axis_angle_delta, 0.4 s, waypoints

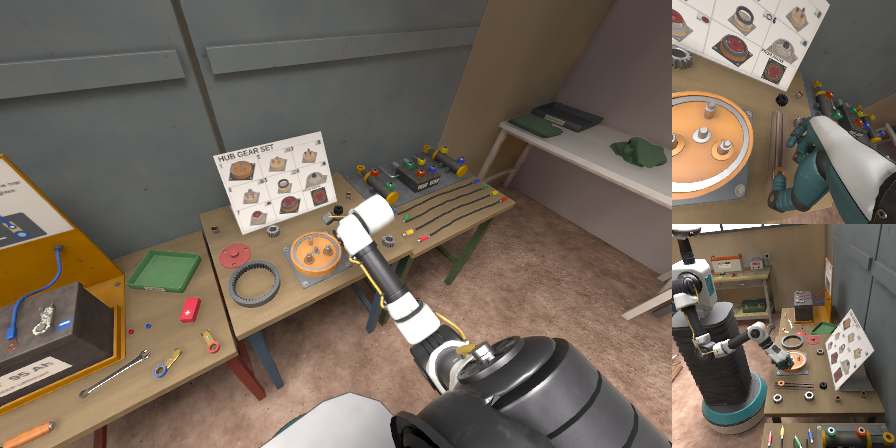R 487 -383 81, 0 0 -100, 88 -47 0, 26, tips 16 18 106, 16 75 108, 6 44 74, -10 40 66, -21 39 60. Base. Camera 94 -48 662, 58 -39 -72, -53 -85 3

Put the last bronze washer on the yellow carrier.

position: -1.2 -3.6 -1.7; rotation: 0.02 0.00 1.00 14.8; gripper: 2.6; thumb: 0.0 0.0 0.0; index: 0.0 0.0 0.0; middle: 0.0 0.0 0.0; ring: 0.0 0.0 0.0; little: 0.0 0.0 0.0
base: 0.0 0.0 0.0
